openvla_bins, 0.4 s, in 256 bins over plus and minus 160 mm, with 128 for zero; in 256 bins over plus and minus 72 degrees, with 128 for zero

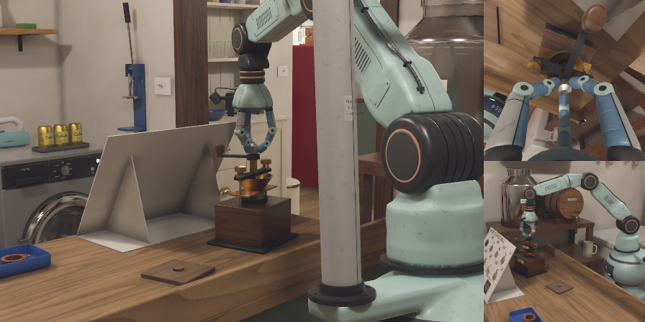R 27 -34 1569, 2 98 18, 66 -14 74, 17, tips 0 -16 146, 14 8 146, -15 8 146. Base. Camera 457, -1 -99 -17

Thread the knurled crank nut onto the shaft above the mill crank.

128 128 127 129 217 145 3 128 128 128 128 128 128 128 128 128 128 128 128
